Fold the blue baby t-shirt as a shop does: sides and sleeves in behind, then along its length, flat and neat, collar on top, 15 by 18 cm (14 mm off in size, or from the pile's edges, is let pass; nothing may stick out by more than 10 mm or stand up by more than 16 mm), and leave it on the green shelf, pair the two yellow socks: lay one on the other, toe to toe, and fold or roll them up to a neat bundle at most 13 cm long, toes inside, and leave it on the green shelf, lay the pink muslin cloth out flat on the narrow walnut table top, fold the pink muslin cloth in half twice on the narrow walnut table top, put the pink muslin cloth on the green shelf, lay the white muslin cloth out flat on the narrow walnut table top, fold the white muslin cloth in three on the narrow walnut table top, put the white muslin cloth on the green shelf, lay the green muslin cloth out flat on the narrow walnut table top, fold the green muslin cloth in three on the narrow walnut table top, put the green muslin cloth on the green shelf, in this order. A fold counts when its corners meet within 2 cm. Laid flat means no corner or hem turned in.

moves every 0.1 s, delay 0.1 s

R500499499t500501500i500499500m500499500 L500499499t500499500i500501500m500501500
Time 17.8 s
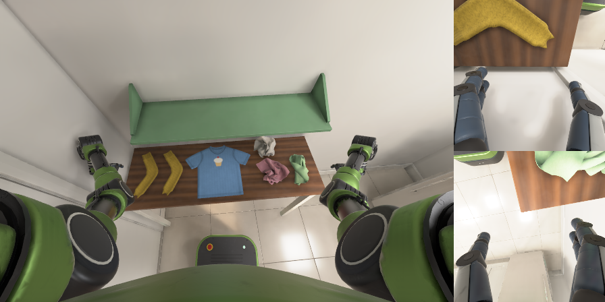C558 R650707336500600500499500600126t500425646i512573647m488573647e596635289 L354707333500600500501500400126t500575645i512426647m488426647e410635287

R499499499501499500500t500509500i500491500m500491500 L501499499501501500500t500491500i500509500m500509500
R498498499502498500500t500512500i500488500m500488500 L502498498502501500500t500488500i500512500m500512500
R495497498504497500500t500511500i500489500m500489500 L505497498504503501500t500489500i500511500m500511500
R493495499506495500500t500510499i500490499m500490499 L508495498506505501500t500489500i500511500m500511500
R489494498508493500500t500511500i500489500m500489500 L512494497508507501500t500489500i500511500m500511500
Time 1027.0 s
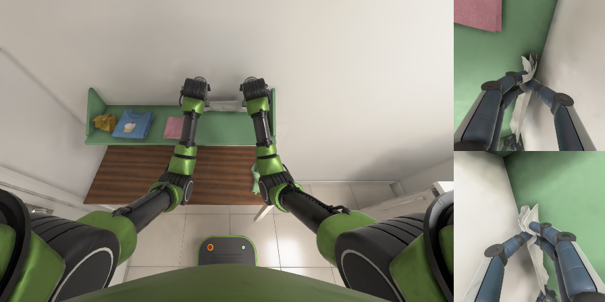C558 R527643408496593536488535407000t500497645i512508648m488507648e545637297 L477643409505593536489465593000t500502645i512490648m488492648e459638297

R500503484501500500500 L500504484501500500500
R500504484502500500500 L500504484502500500500
R500504485503500500500 L500504485503500500500
R500505486503500500500 L500505486503500500500
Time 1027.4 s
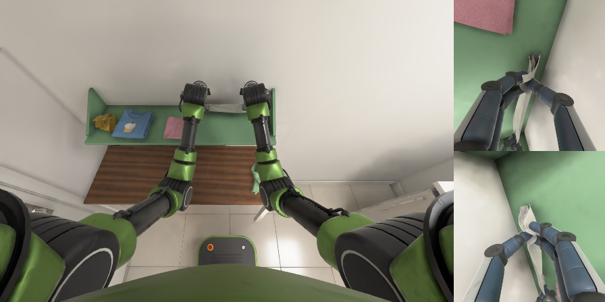C558 R527645404496593538488537408000t500497645i512508648m488507648e546640293 L477645404505593537489463592000t500502645i512490648m488492648e459641293

R500505487503500500500 L500505487504500500500
R500505489503500500500 L500505489
R500504491503500500500 L500504491503500500500
R500503493 L500503493
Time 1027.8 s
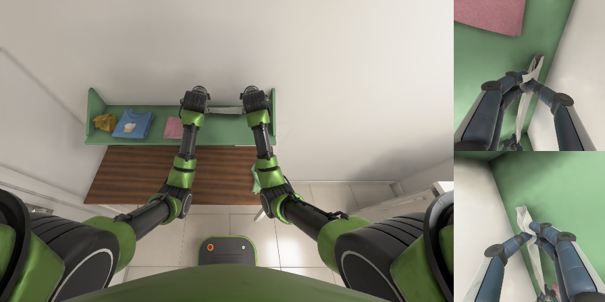C558 R527646400496591541488540409000t500497645i512508648m488507648e547643288 L477646401505591541489460591000t500502645i512490648m488492648e458643288

R500503495502500500500 L500502495
L500501496501500500500
hold
L500500498
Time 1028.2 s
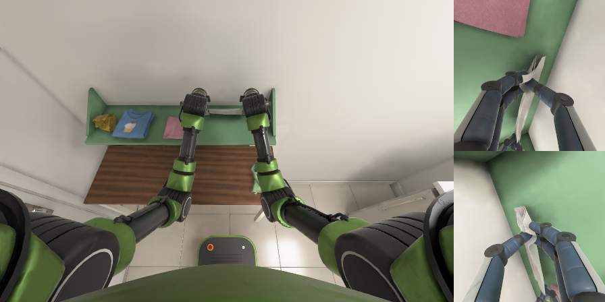C558 R527647400496591542488541410000t500497645i512508648m488507648e547644286 L477647400505591542489459590000t500502645i512490648m488492648e458644286

hold
hold
R501499497 L500500498
R501500496501500500500 L500500497501500500500
R500502495502500500500 L500502495502500500500
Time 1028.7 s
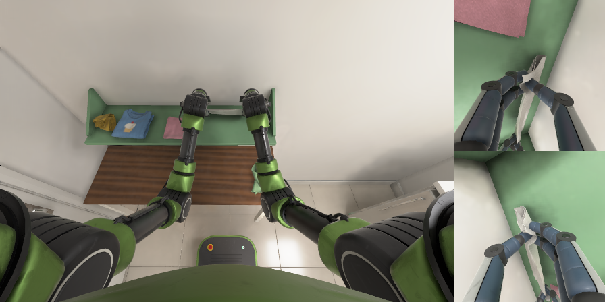C558 R527647400496591542488542410000t500497645i512508648m488507648e547644286 L477647400505590542489458590000t500502645i512490648m488492648e458645286

R500504494504500500500 L500503493504500500500
R500505492505500500500 L500505492505500500500
R500507490506500500500 L500507490506500500500
R500508488507500500500 L500508489507500499500
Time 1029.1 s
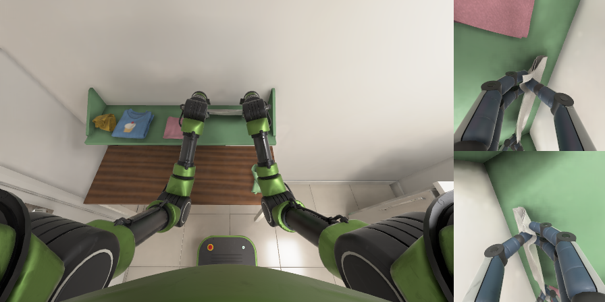C558 R527649397496588547488546412000t500497645i512508648m488507648e548646281 L477649398505588547489454588000t500502645i512490648m488492648e457647281

R500510488507500500500 L500510488507500499500
R500510488507500500500 L500510488507500500500
R500510489507500501500 L500510489507500500500
R500508491506500500500 L500509491506500500500
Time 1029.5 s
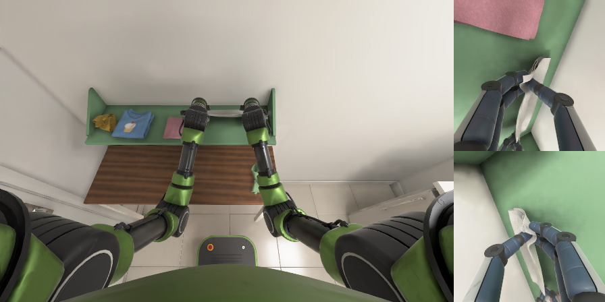C558 R527652395496585553488552416000t500497645i512508648m488507648e549649274 L477652395506585553489448585000t500502645i512490648m488492648e456650274

R500507493505500500500 L500507493505500500500
R500505494 L500505494
R500504496502501500500 L500504495502500500500
R500502497
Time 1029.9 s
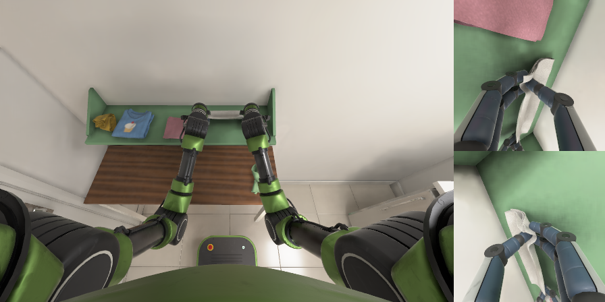C558 R527654393496582557488556418000t500497645i512508648m488507648e550651270 L477654394506582557489444582000t500502645i512490648m488492648e455651270

R500501498501500500500
hold
hold
Rt500523486
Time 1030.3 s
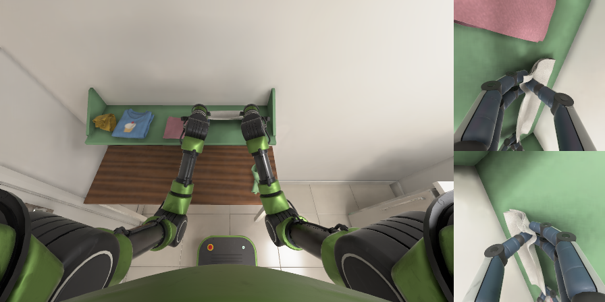C558 R527654393496582557488556418000t500497645i512508648m488507648e551651270 L477654393506582557489444582000t500502645i512490648m488492648e455651270

hold
Ri500479489 L499499499t500479487m500521489
R501499500t500513492i500488493m500487493 L499499500t500489492i500515492m500512493
Rt500493498i500505498m500506498 L499499501t500509499i500498497m500495498
Rt500481500i500516499m500514499 L499499501t500522501i500487498m500489499
R501499500t500478501i500518499m500519499 L499499500t500523502i500484499m500481500
R501498499t500479501m500517500 L499498498t500520501
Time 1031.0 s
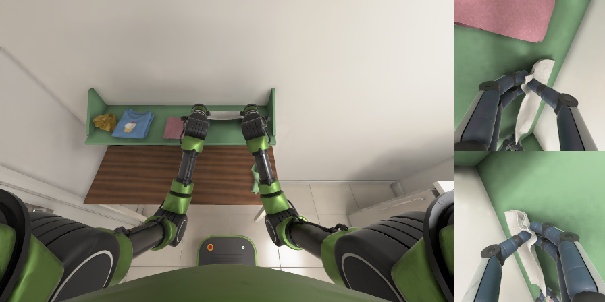C558 R527654393496582557488556418018t500483645i512519647m488517647e551651270 L477654394506582557489444582018t500518645i512482646m488484647e455651270

R501498498t500490501i500507500m500509500 Lt500509500i500493500m500490500
R501498496t500497500m500503500 L499498496t500503500m500497500
R501498495 L499498496
R501498494 L499498494
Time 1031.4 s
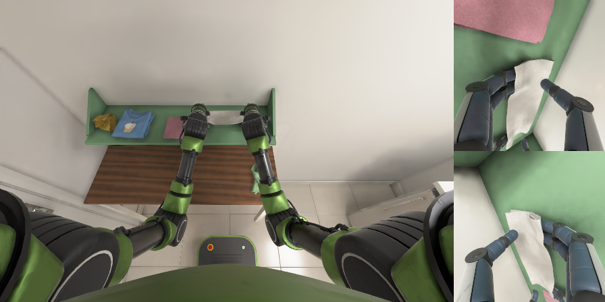C558 R528654393496582557488556418035t500473645i512526646m488525647e551651269 L476654393506582557489444582035t500527645i512475646m488475647e454651269

R500497494 L499497494
R500497494 L500497493
R500496494 L500497493
R501496494 L500496493
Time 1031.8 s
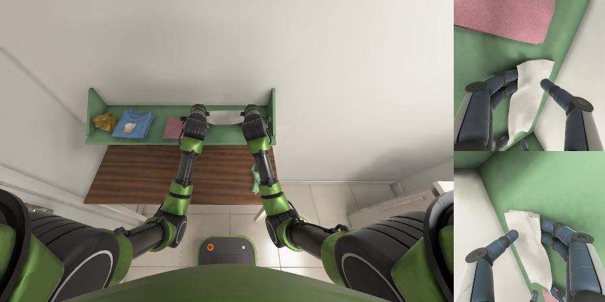C558 R528653391496582557488556418035t500474645i512526646m488525647e551651269 L476653392506582557489444582035t500527645i512475646m488475647e454651268

R501495494 L499496494
R500495493 L499495494
R500495493 L500495494
L500496495
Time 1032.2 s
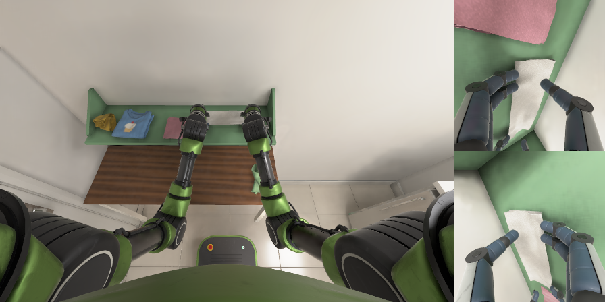C558 R528652390496582557488557418035t500474645i512526646m488525647e551651268 L476652390506582557489444582035t500527645i512475646m488475647e454652267

hold
hold
hold
R500499496 L500499497
R500499494 L500499494
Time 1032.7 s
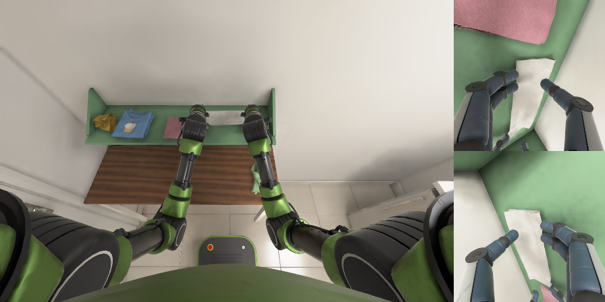C558 R528652389496582557488556418035t500474645i512526646m488525647e551651267 L476652390506582557489444582035t500527645i512475646m488475647e454652267

R500498489 L500498489
R500498485 L499497484
R500496479 L499496479
R500495475499500500500 L498495475499500500500
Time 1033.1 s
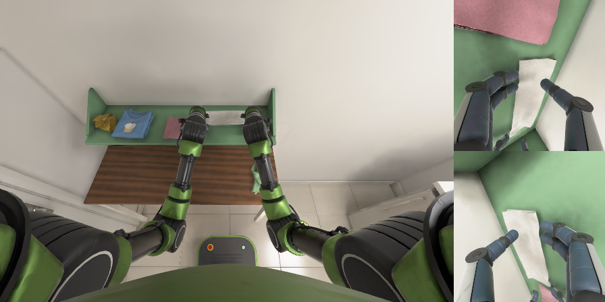C558 R528651386496582557488556418035t500474645i512526646m488525647e552652264 L476651386506582557489444582035t500527645i512475646m488475647e453652264

R500494473498500500500 L498494473
R500493473 L498493473498500500500
R500493476498500500500 L498493476
R500493479498500500500 L498493479498500500500
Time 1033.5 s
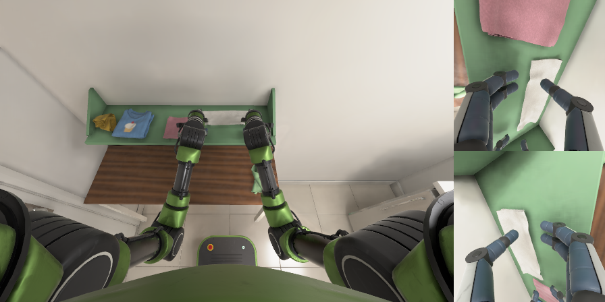C558 R528650378496583556488555418035t500474645i512526646m488525647e553653259 L475650379506583556489445583035t500527645i512475646m488475647e452653259

R500494484 L498494484
R500495488 L499495488
L499497493499500500500
R500498496 L500498496
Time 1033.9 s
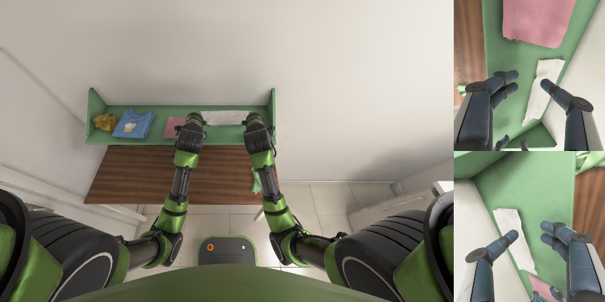C559 R529652371496584555487554417035t500474645i512526646m488525647e553658255 L475652372506583555490446584035t500527645i512475646m488475647e451658255

hold
hold
R500499495499500500500 L500499495
R500499491499501501500 L500499491499499500500
R500499484498501501500 L499499484498499500500
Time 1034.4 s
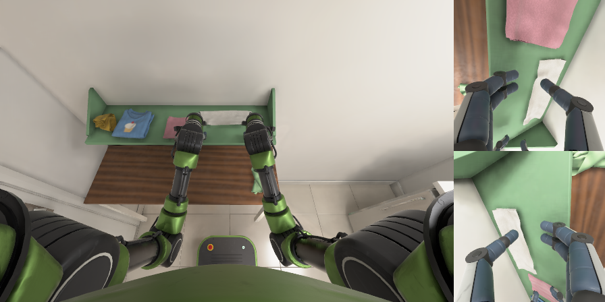C558 R528648373496584554488553416035t500474645i512526646m488525647e554654257 L475648373506584554489446584035t500527645i512475646m488475647e451654256

R501500477497502501500 L499500478497498499500
R503501470495502501500 L500500470496498499500
R505501464494502501500 L501502464494497499500
R508502460493503502500 L502502460493497498500
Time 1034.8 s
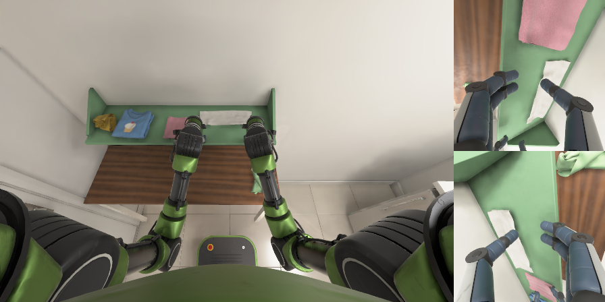C558 R528648366496586551485550415035t500474645i512526646m488525647e555654252 L474648366505585552487449585035t500527645i512475646m488475647e450654251

R510504458493503502500 L504503458493497498500
R513506459492505502500 L506505459493497498500
R516508462492506503500 L508507461493496498500
R520512465491507503500 L510511463493496498500
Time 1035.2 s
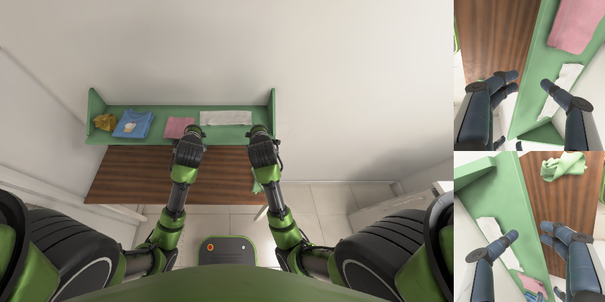C559 R533654349496590544479542412035t500474645i512526646m488525647e558659242 L476654350506589544483457589035t500527645i512475646m488475647e447659243

R524517468491508503500 L512514466493496498500
R526520471492508503500 L514517469493496498500
R526522475492508503500 L515517473494496498500
R524521480494507503500 L515517478495496499500
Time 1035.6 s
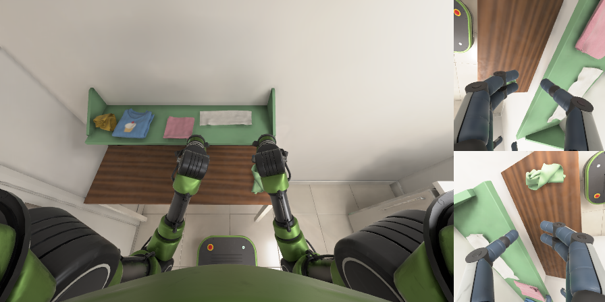C559 R539659341496593537471534411035t500474645i512526646m488525647e561658234 L480658341506592539479463590035t500527645i512475646m488475647e444658239

R522519485495506502500 L514515483496497499500
R517516489496505502500 L511512488497498499500
R512511492497503501500 L508509491497499499500
R507507495
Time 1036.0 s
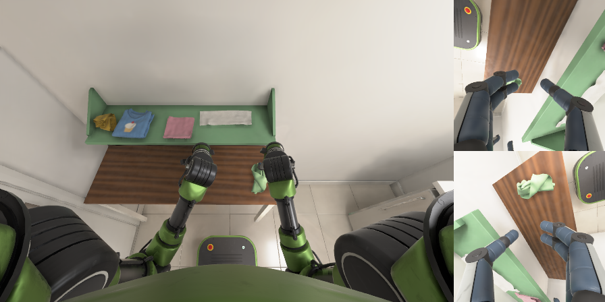C559 R546665336495595532464528411035t500474645i512526646m488525647e561658228 L484663336506593535475467591035t500527645i512475646m488475647e443658238

hold
L500501498500500500500
L500500499
hold
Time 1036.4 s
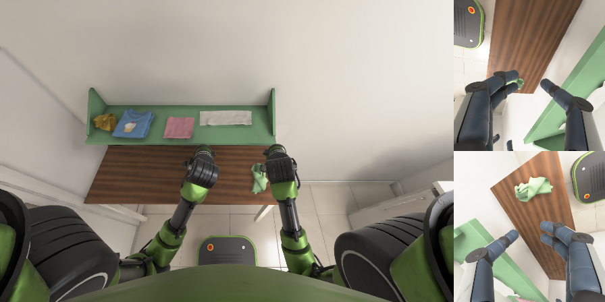C559 R547667335495595531464527411035t500474645i512526646m488525647e561657227 L485664335506594534475468592035t500527645i512475646m488475647e443658237

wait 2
R500502499 L500502499
R500506499e500508501 L500507499e500507500
R500513499e500515501 L500513498e500514500
R500520499e500523501 L499520498e501522501
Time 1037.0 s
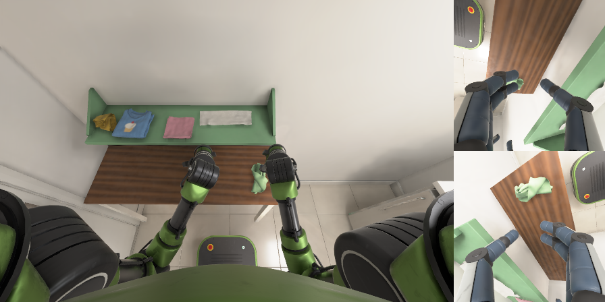C559 R547668335495595531464527411035t500474645i512526646m488525647e561659227 L485666335506594534475468591035t500527645i512475646m488475647e443660237

R500526499e500526500 L499526499e500526500
R500532499e501528498 L500532499e499528498
R500534499e501528497 L500534499e498529498
R500532498e501529498 L500532499e499529498
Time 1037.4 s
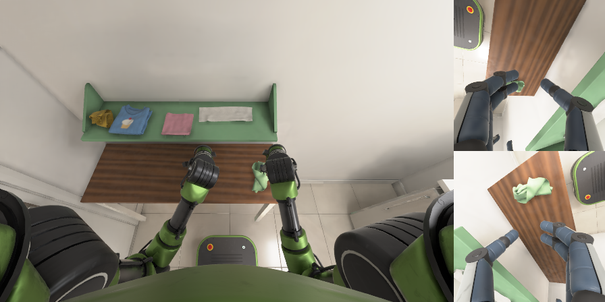C557 R544664341495595531465527410035t500474645i512526646m488525647e560655233 L481662340505594534474468591035t500527645i512475646m488475647e440656241

R500530498e500529499 L500530499e500529500
R500529498e500529500 L500529499e500529500
R499529499e500529500 L500529499e500529500
R499529499e500529500 L500529499e500529500
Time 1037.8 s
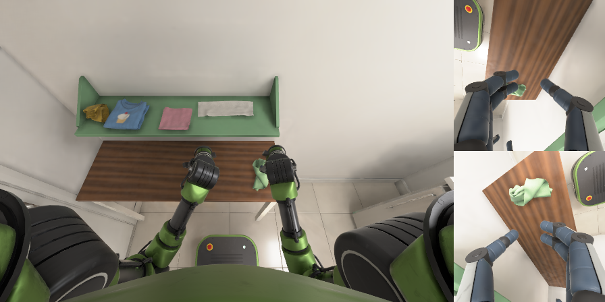C558 R543666338495595531464527411035t500474645i512526646m488525647e558657229 L481664337506594534475468591035t500527645i512475646m488475647e439658239

R500528499e500529501 L500527499e500529500
R500528499e500529501 L500528499e500529500
R500528499e500529501 L500528499e500529500
R500528499e500529501 L500529499e500529500
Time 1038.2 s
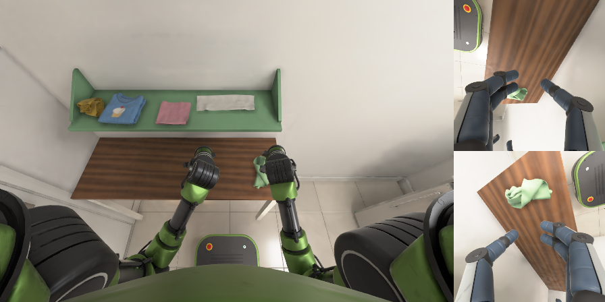C559 R541668336495595531465527410035t500474645i512526646m488525647e558658228 L479665335505594534473468591035t500527645i512475646m488475647e438659235

R500528499e500529500 L499529498e500529500
R500528499e500529501 L499528498e500529500
R500528499e500529500 L500528499e500529500
R500528499e500529500 L500528499e500529501
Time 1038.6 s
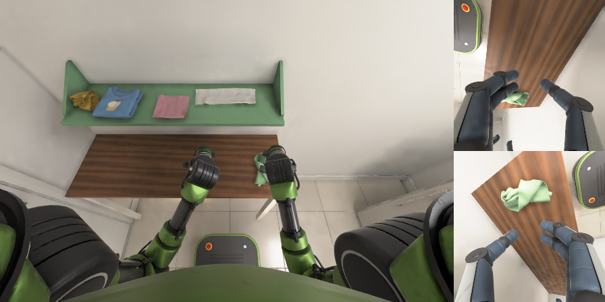C559 R540670334495595531466527410035t500474645i512526646m488525647e557661226 L478668332505594534473468591035t500527645i512475646m488475647e437662233

R500528499e500529501 L500527499e501529501
R500528499e500529501 L500528499e500529501
R500527499e500529501 L500527499e501529501
R499525499e500529502 L500525499e501529502
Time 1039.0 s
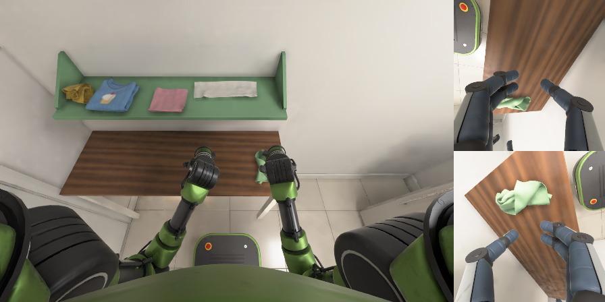C558 R543666343495595531464527411035t500474645i512526646m488525647e558656234 L481664342506594534474468591035t500527645i512475646m488475647e439657243

R499520499e499528504 L500520499e502527503
R500514499e499520503 L500514499e502520503
R500507499
hold
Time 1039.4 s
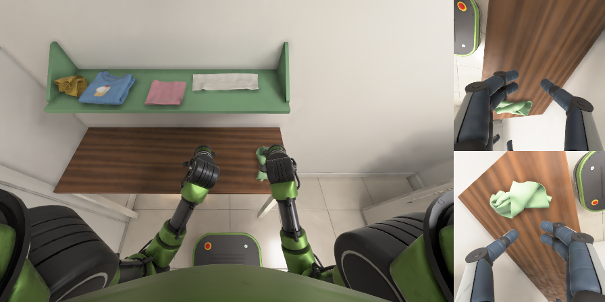C558 R540663339495595531464527411035t500474645i512526646m488525647e555655231 L478661338506594534475468591035t500527645i512475646m488475647e436656240

hold
hold
R501501499500501501500
R502501499499502502500
R505503498499504504500
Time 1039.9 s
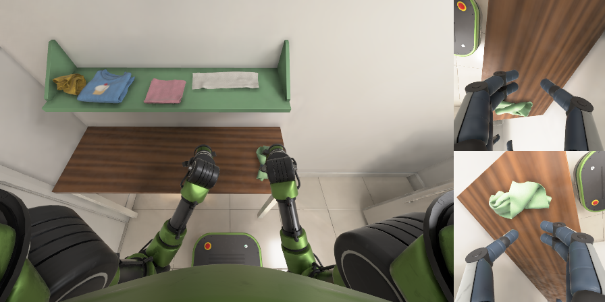C558 R541662339495595531464527411035t500474645i512526646m488525647e555653231 L478660338506594534475468591035t500527645i512475646m488475647e436654240

R506504498498506506500
R509506498498508508500
R511507498497510510500
R513509498497512511500
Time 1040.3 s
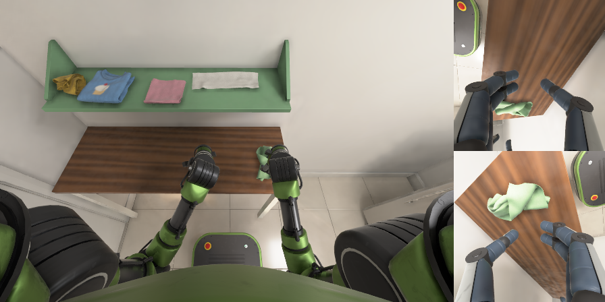C558 R543664338491595529456523413035t500474645i512526646m488525647e554653231 L478660338506594534475468591035t500527645i512475646m488475647e436654240

R515510497496514513500
R515511497496515514500
R516511497496515514500
R515512497496515514500
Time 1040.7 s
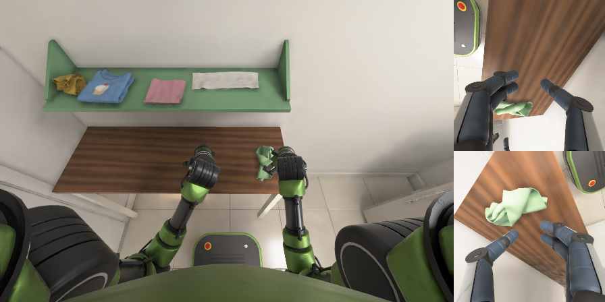C558 R547667338481594528441512420035t500474645i512526646m488525647e552653230 L478660338506594534475468591035t500527645i512475646m488475647e436654240

R515512497495515514500
R515513497495515514500
R514513497495514514500
R514513496495514514500
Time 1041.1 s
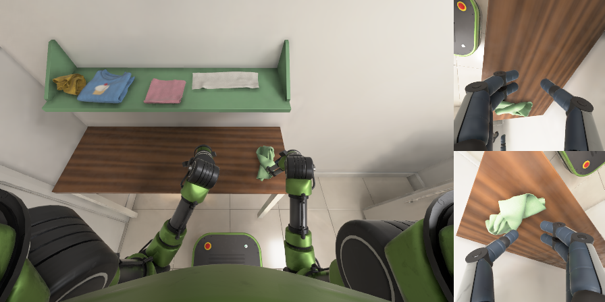C558 R551671337471592527428497430035t500474645i512526646m488525647e550653231 L478660338506594534475468591035t500527645i512475646m488475647e436654240

R515513496493514514500
R515513495492513514500
R516513495492513514500
R515514494492513515500
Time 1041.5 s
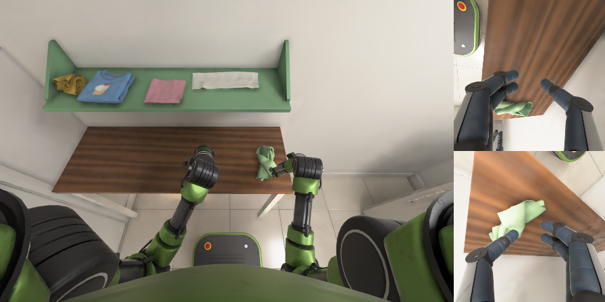C558 R556675336460588525420481443035t500474645i512526646m488525647e549653233 L478660338506594534475468591035t500527645i512475646m488475647e436654240

R515514494492513515500
R514514494491513515500
R513515494491512514500
R511516495491512514500
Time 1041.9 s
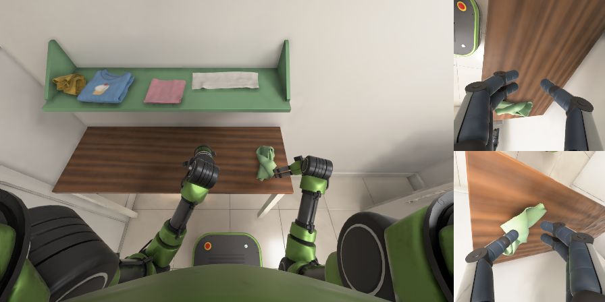C558 R560680334449583524418462457035t500474645i512526646m488525647e548654236 L478660338506594534475468591035t500527645i512475646m488475647e436654240

R509518495492512514500
R506518496492512513500
R503519498493511512500
R500518500493509510500
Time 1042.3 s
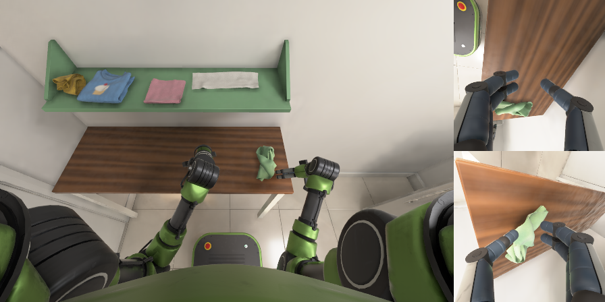C558 R563686333439576524421445473035t500474645i512526646m488525647e548654238 L478660338506594534475468591035t500527645i512475646m488475647e436654240

R497517502494507509500
R496514503495505507500
R496511503497504505500
hold
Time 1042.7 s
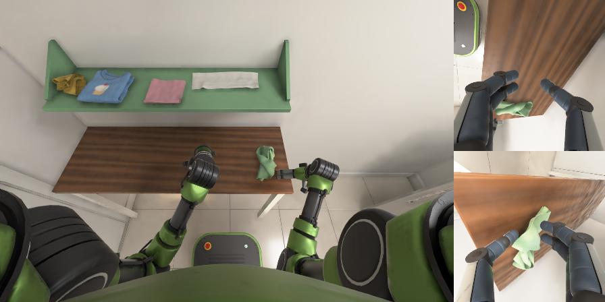C558 R562691334434572524425437482035t500474645i512526646m488525647e549654241 L478660338506594534475468591035t500527645i512475646m488475647e436654240

hold
hold
hold
hold
hold
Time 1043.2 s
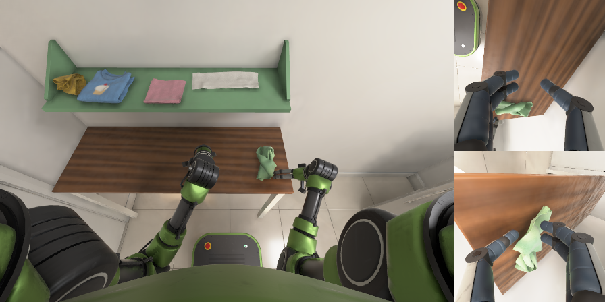C558 R562692335434571525425436483035t500474645i512526646m488525647e549654241 L478660338506594534475468591035t500527645i512475646m488475647e436654240

R499500500
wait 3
R499500499
R498500499
R497501500
R495502500
R493503500
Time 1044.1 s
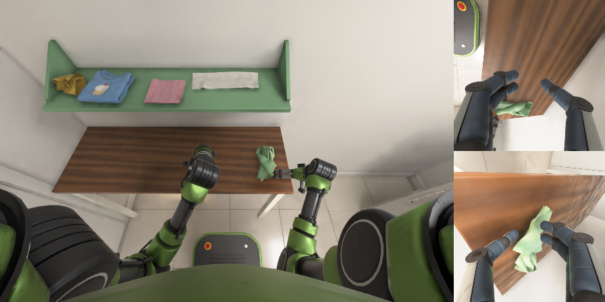C558 R561692335434571525425436483035t500474645i512526646m488525647e549654240 L478660338506594534475468591035t500527645i512475646m488475647e436654240

R491504500
R490503500
R489503501
R488502501
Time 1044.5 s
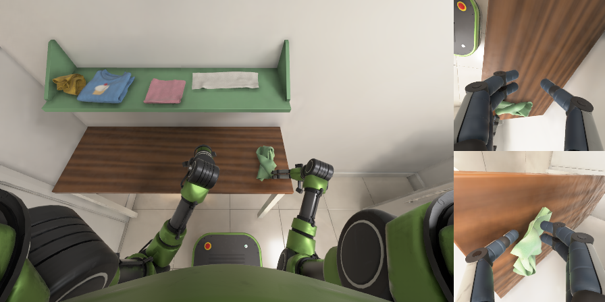C558 R558694335434571525425436483035t500474645i512526646m488525647e549654239 L478660338506594534475468591035t500527645i512475646m488475647e436654240

R486501501
R485500501
R485499501500500500500
R487500501
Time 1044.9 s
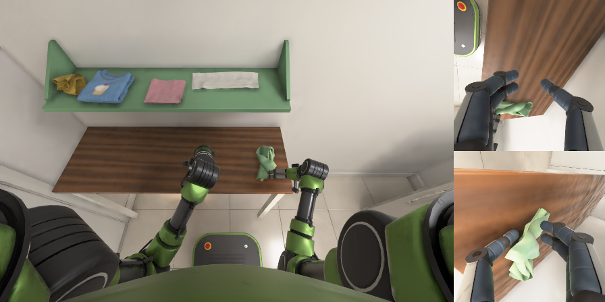C558 R554694336434571525425436483035t500474645i512526646m488525647e549654238 L478660338506594534475468591035t500527645i512475646m488475647e436654240

R491500502
R495500505
R499499508
R502499511
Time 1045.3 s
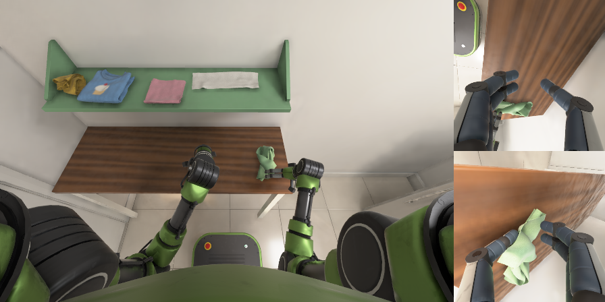C558 R551694337434571524425436483035t500474645i512526646m488525647e549654239 L478660338506594534475468591035t500527645i512475646m488475647e436654240

R503498512
R504498513
R504498512
R504497512
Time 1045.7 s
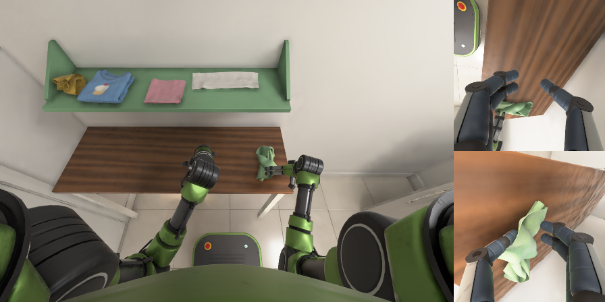C558 R552694341434571524425436483035t500474645i512526646m488525647e550654243 L478660338506594534475468591035t500527645i512475646m488475647e436654240

R505496511
R505495510
R505494510
R504493508
